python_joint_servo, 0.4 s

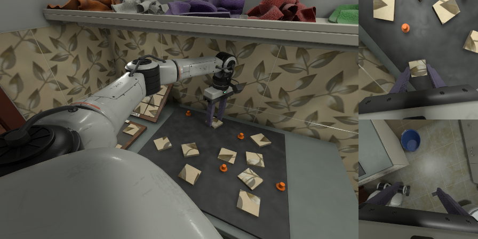R joints 136 61 -119 102 -67 98 -142, 419 -336 219, 0 0 -100, 0 -100 0, 128. L joints 85 49 -86 54 -93 88 -82, 567 455 28, 0 0 -100, -100 -5 0, 55. Torso joints 314. Base. Head 56 38. Camera 118 72 476, 44 65 -62, 83 -56 0
right.servo_j([2.365, 1.060, -2.070, 1.788, -1.170, 1.702, -2.481])
right.gripper.move(0.128)
left.servo_j([1.475, 0.856, -1.501, 0.951, -1.622, 1.535, -1.428])
left.gripper.move(0.055)
torso.move(0.314)
base.move(0.000, 0.000, 0.000)
head.move(0.978, 0.663)

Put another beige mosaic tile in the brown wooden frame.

right.servo_j([2.366, 1.060, -2.070, 1.789, -1.170, 1.702, -2.480])
left.servo_j([1.512, 0.895, -1.490, 1.007, -1.618, 1.576, -1.403])
left.gripper.move(0.047)
